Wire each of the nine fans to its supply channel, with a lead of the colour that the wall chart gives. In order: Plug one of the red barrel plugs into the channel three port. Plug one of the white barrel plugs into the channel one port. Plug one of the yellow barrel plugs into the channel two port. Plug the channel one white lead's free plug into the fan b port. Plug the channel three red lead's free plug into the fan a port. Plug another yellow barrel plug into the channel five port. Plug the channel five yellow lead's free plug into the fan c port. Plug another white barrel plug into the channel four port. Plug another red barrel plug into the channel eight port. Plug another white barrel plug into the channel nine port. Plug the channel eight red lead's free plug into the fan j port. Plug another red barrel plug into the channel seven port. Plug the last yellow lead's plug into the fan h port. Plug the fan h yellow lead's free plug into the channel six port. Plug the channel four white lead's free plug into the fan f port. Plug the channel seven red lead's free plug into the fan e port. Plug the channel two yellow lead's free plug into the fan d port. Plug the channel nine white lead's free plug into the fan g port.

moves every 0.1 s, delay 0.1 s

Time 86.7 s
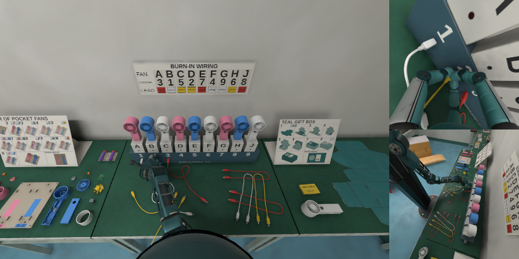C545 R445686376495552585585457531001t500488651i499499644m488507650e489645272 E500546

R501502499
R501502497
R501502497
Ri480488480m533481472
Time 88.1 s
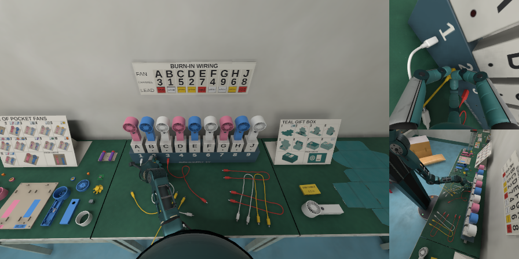C545 R445686372495552585585457531006t500484651i502501645m486508651e490646268 E500546

R501489489t500495501i513508506m497502502
Ri509505504m499501501
hold
R499500501
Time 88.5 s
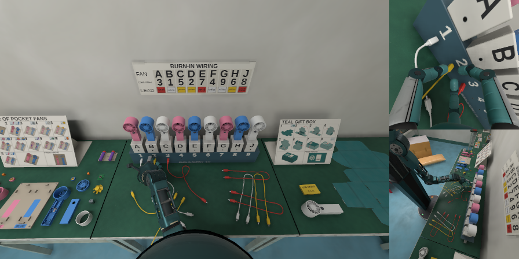C545 R445682368495552585585457531026t500477652i517510651m481511652e491647265 E500546

R500499498500499500500
R504499489499494499500i501501500
R509500479497488498500
R515502472495482497500
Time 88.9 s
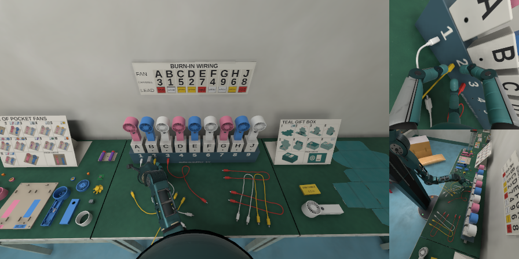C545 R446682366492552585583456534028t500477652i519511652m481511652e492647263 E500546

R520503471494477497500
R523505475494474497500
R524506480494472497500
R525507484494472497500
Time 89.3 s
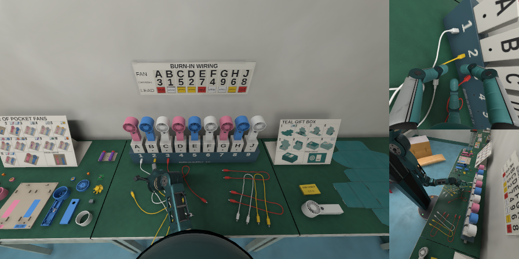C545 R453683354469559574566457562029t500477652i520511652m481511652e497649258 E500546

R525509487494474498500
R521509490494479499500
R516508492495484499500
R508505496497491499500
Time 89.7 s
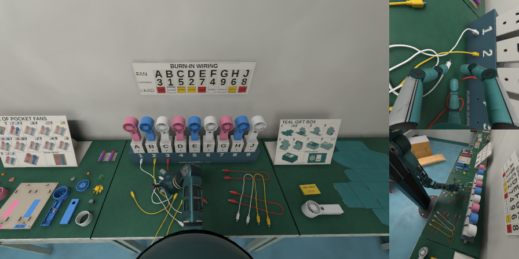C545 R462687347447565554537461584029t500477652i520511652m481511652e500647265 E500546

hold
R500500500
hold
R499501501
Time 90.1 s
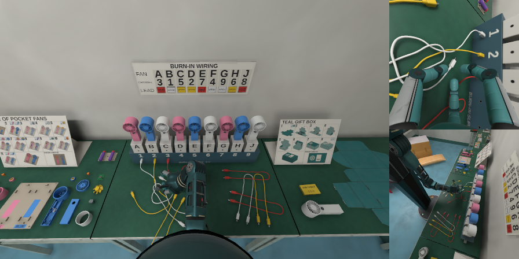C545 R464688346443567548530463588029t500477652i520511652m481511652e501646268 E500546

R492504507500501500500
R484508514500502500500
R479512518500503499500
R480516517500503499500
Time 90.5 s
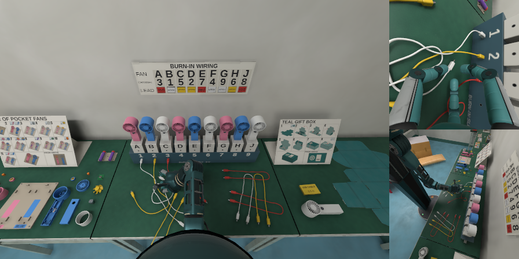C545 R460690349444567548531463588029t500477652i520511652m481511652e500646271 E500546

R486516512501502500500
R493514506
R498510502
R501506500
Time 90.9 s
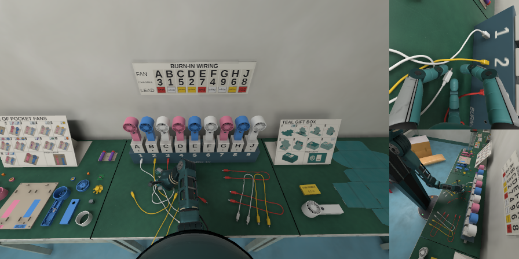C545 R455696354446567550534463586029t500477652i520511652m481511652e498644275 E500546

R505505498t500499501
R508505497
R507504496t500497502
R505504497t500502502i497498501m503498501
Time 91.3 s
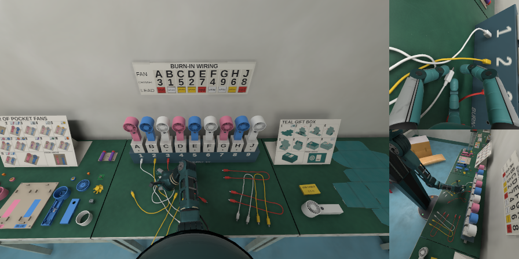C545 R455697355445566551534462586026t500480651i520511652m482511652e499644275 E500546

Rt500502501
Rt500503500i496498500m504498500
Rt500500501i498499499m501499499
Rt500510495i486492492m514492492
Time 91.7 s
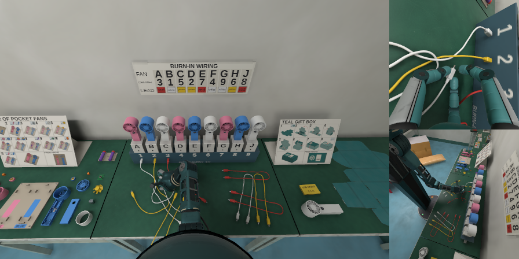C545 R456697354445566551534462586019t500484652i517510653m485509652e499644275 E500546

Rt500519490i475486484m524486484
R503501499t500526483i469482474m533481473
R507499497t500526483i478487481m533481473
R512499494i481489483m533481472
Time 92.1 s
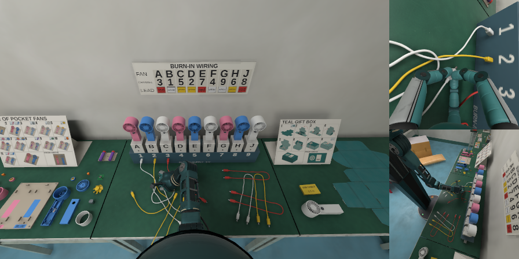C545 R457698353445567551534462586002t500487651i501501644m488507650e499644274 E500546

R515499492t500527482i482489484
R515497492t500522487i487493491m527484479
R514493493t500519489i491495494m524486483
R510487495
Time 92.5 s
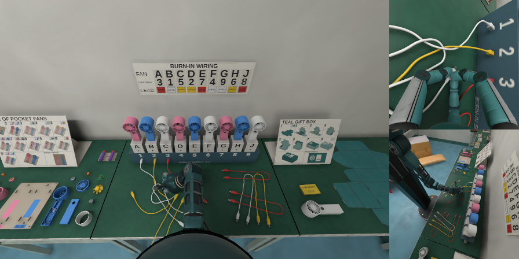C545 R462697350445567550534463586001t500487651i500500643m489507650e500646271 E500546

R505480497
R501481500
hold
hold
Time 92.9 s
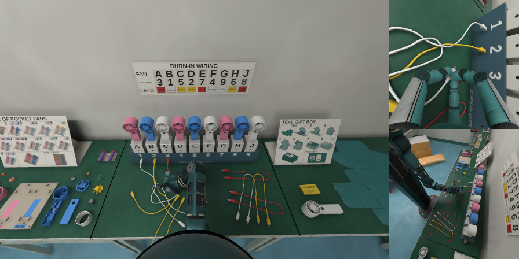C545 R465690349446567550534462586001t500487651i500500643m488507651e501646269 E500546

hold
R497493501501507500500
R492487503502514500500
R484481506503521500500
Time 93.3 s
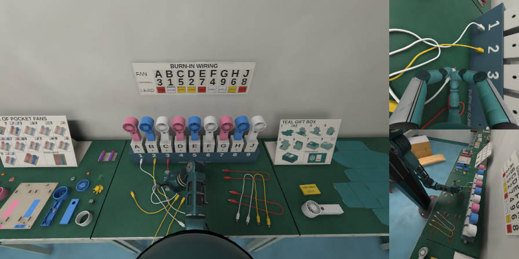C545 R465689349448567553537462585001t500487651i500500643m488507651e501646268 E500546

R478477509503527500500t500521488i489494492m526485481
R474475510504530501500t500519489i490494493m524486482
R472474512505530502500t500522487i487493491m527484479
R473474514505530503500t500525484i485491487m530483475
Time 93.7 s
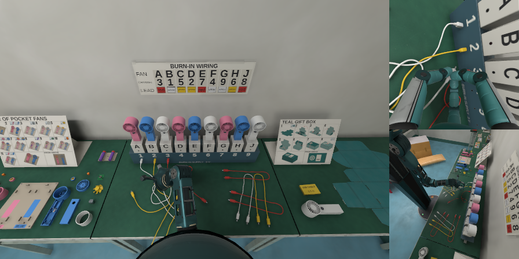C545 R457679354471564571565458564001t500487651i500500643m488507651e497648261 E500546

R475475517505528504500t500527482i482490484m533481472
R479479517505523504500
R484485515504517503500
R492492509502509502500t500525484i484491487m530482475
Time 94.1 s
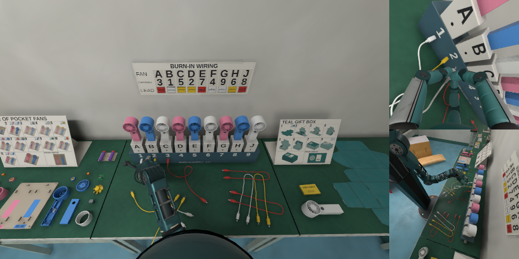C545 R447669361499558581586458530001t500487651i500500643m489506651e491647263 E500546

Rt500520488i490494493m524486482
R501500499t500519489i491495493m523486483
hold
hold
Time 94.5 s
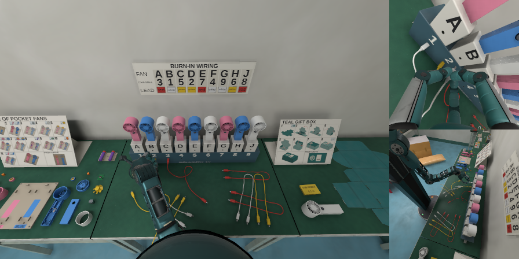C545 R445667363505557582589459522001t500487651i500500644m489507651e489647264 E500546

hold
R500501509
R500501516499500500500
R500501518
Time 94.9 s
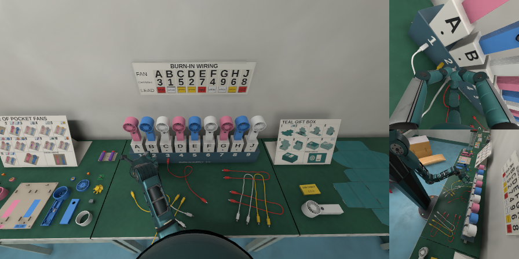C545 R445667365505557582589459523001t500487651i500500644m489507651e489646265 E500546

R499500515
R500500511
R500500507
R500501505
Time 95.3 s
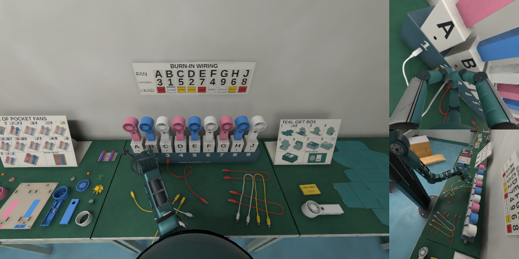C545 R445667371505557582589460523001t500487651i500500644m489507651e487644270 E500546

R500502504
R500502505t500521488i489494492m525485481
R500500507t500524485i486492489m528483477
Rt500526483i484490486m531482474
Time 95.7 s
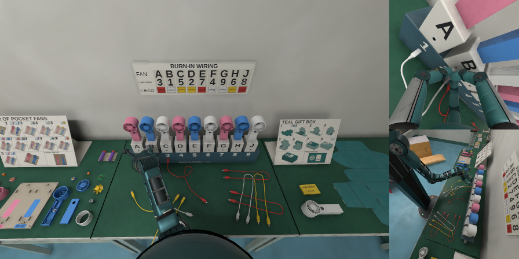C545 R445668373505557582589460523001t500487651i500500643m489507651e486644272 E500546

Rt500527482i483490485m532481472
Rm532481472
Rm532481472
hold
R500500502
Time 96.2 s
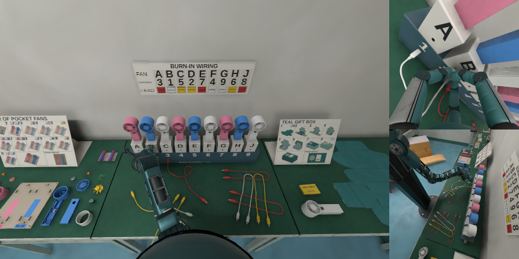C545 R445667373505558582589460523001t500487651i500500643m489506651e486644273 E500546

R500500501t500521487i487492489m526485480
R500501500t500508497i495497497m510494495
Rt500499500i501500500m499500500
Rt500499500
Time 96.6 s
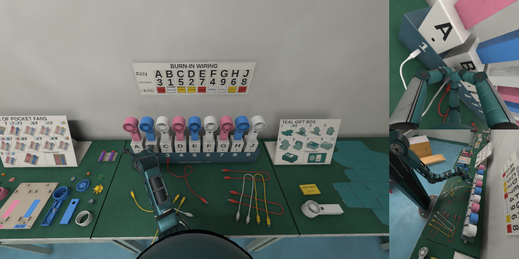C545 R445667372505557582589460523001t500487651i500500643m488507651e486644272 E500546

R500500501t500499499i502501500m499501499
Rt500498499i503502500m499501499
Rt500498500i503502501m498501500
Rt500498500
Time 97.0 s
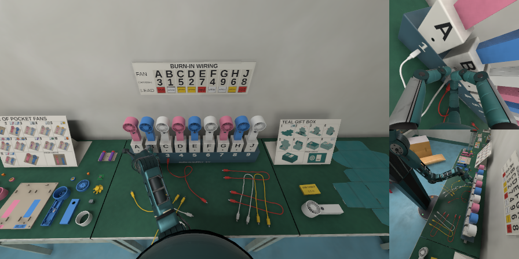C545 R445667372505557582589460523006t500484651i501501643m486508651e486644272 E500546

R500500500500499500500t500499500
R500501499501498500500t500498501i507504505m499501501
R500502499502496500500t500498501i511506506m498501501
R501502498502495500500t500498501i511506506m498501501
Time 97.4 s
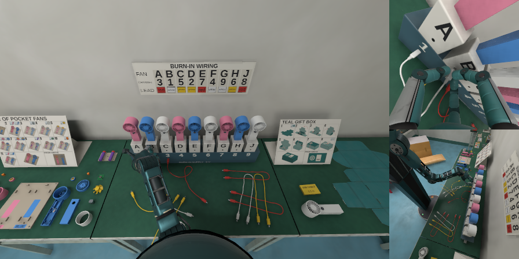C545 R445668372504557582588460524011t500482651i505503645m485509651e487644272 E500546

R501501499502496499500i508505504
R501501499502497499500i505503503m499501501
Rt500499500
R500500500i502501501
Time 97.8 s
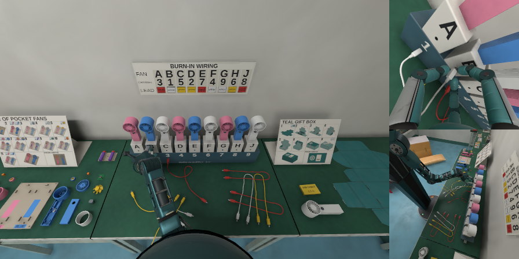C545 R445668372499554584586458528022t500480652i516509652m483510652e488645270 E500546

Rt500502500i498499500m503498500
Rt500503499i496498498m505497498
Rt500512495i484491492m516491491
Rt500503501i498499501m502499500
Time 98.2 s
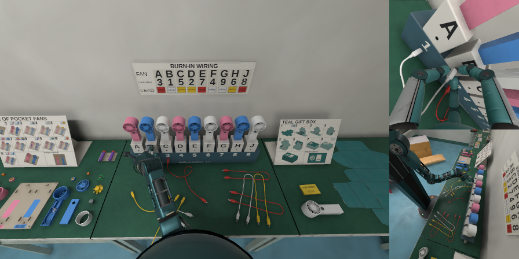C545 R445668372499554584586458528019t500482652i515509652m485509652e488645270 E500546

Rt500508496i491495495m511494494
Rt500518489i482490486m524486483
Rt500525483i473485476m531482473
R500500500t500525483i479488481m531482473
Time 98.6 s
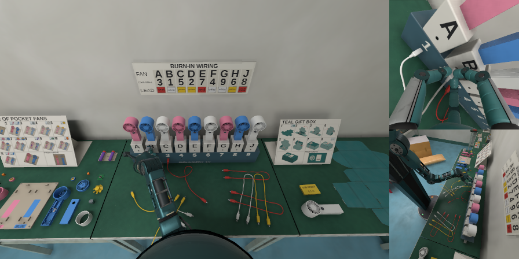C545 R445668372499554584586458528004t500486651i504502646m489506650e488645270 E500546

R500500500t500519488i486492489m526485480
R500500500i487493490m525485480
Rt500522486i484491488m528483476
Rt500517490i490494494m523486483
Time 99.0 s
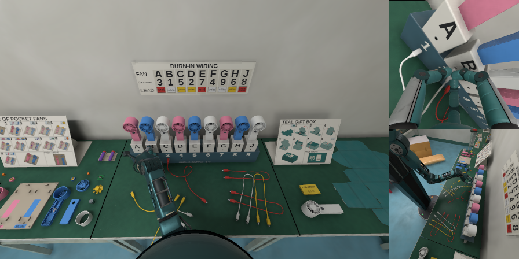C545 R445668372499554584586458528002t500486650i502501644m490506650e488645270 E500546

Ri491495494m522487483
Rt500518489i489494492m524485481
Rt500517490i491495494m522486483
Rm522486483
R499500503m522486483
R499500506
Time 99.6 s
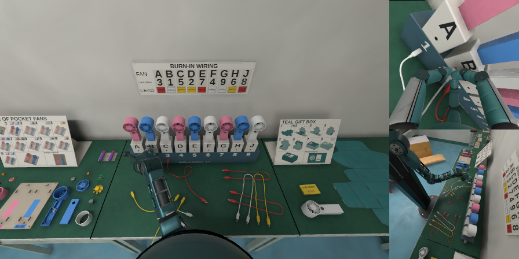C545 R445668372499554584586458528003t500486650i502501645m489506650e488645270 E500546

R500500508t500518489i490494493m524485481
R500501510t500521487i487493491m527483478
R499501512t500524484i484491488m530481473
R499502513t500525483i483491487m531480471
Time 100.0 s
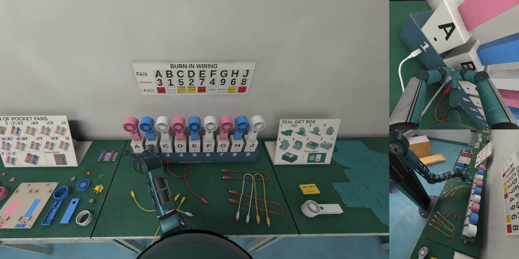C545 R445668374499554584586458528002t500486650i502501644m489506650e487644273 E500546

R500502512i484491488m531480472
Rm531480472
R500501504t500524484i481489484m531482473
R500501501
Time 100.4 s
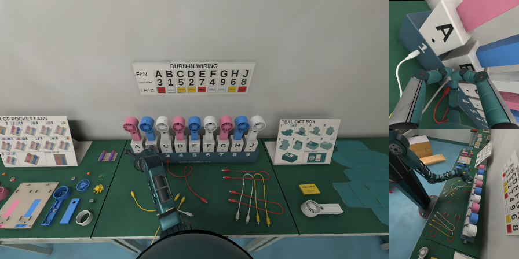C545 R445668375499555584586458529001t500487650i501501644m490506650e487644274 E500546

R500501498
R500501496
Rt500522486i483490485m529483476
Ri482490484m529483475
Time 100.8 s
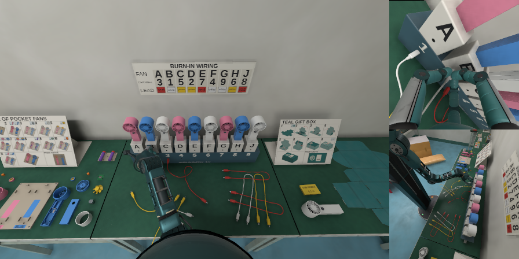C545 R445667373499554584586458528002t500487650i502501644m490506650e488644271 E500546

Rt500524484i481489482m531482473
R500501497
Rt500518489i485491487m525486481
R500501498t500506497i495497496m509495495
R500501499t500499500i501500500m499500500
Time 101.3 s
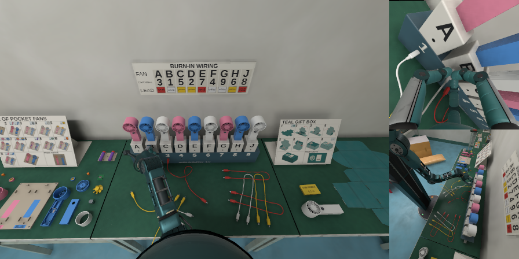C545 R445668373499554584586458528002t500486650i502501644m489506650e488644271 E500546

Rt500499500i501501500
Rt500499499i502501500m499501499
Rt500498500i503502501m499501500
Rt500497500i503502501m498501500
Rm498501500
Rt500500499
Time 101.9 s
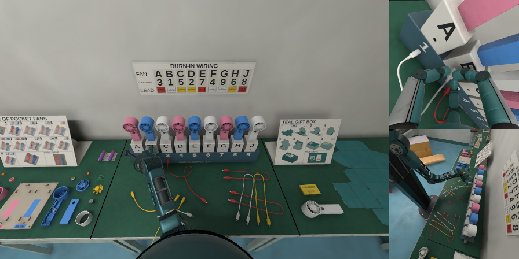C545 R445668373499554584586458528010t500482650i505503645m486508651e488644271 E500546

R500499501t500499501i506504503m497502501
Rt500498502i510506505m496502502
R500499499t500497502i510506505
R500497495t500497501i508505504m497502501
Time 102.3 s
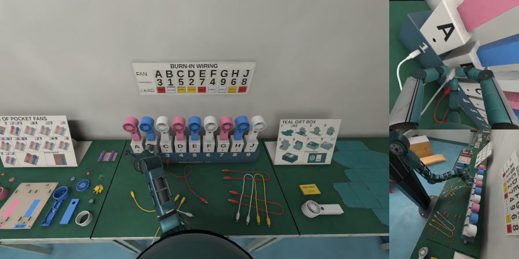C545 R445668373499554584586458528019t500480652i512507649m483510652e488644272 E500546

R500492490i506504503
R500486485
R506487480499505501500
R515494476497515502500
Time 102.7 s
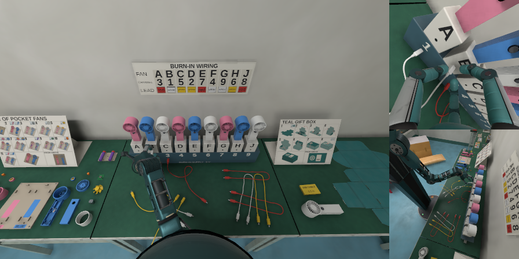C545 R445664368499554584587458528028t500478652i519511652m480511652e488645269 E500546

R523502475495523503500
R529507476495527503500
R531511478495528503500
R532513479495529503500
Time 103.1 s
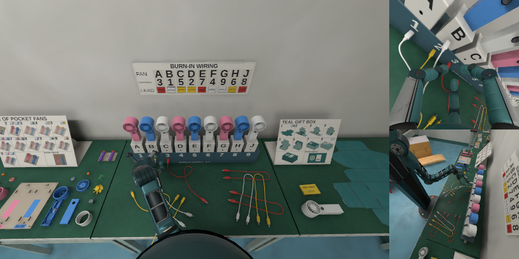C545 R456665358524560576593463500028t500478652i519511652m480511652e490647262 E500546

R532514480496529502500
R531515481496529502500
R531516481496529503500
R531516481497529503500
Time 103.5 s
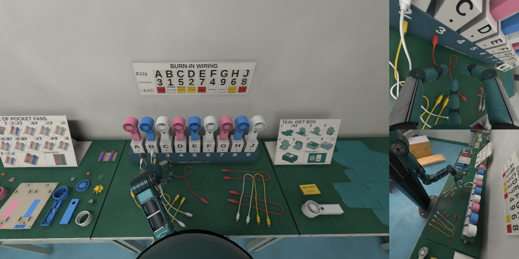C545 R471671349550566556587466463028t500478652i519511652m480511652e491648258 E500546

R531516481497530502500
R531516481497530502500
R531516481498529502500
R530516480498529502500
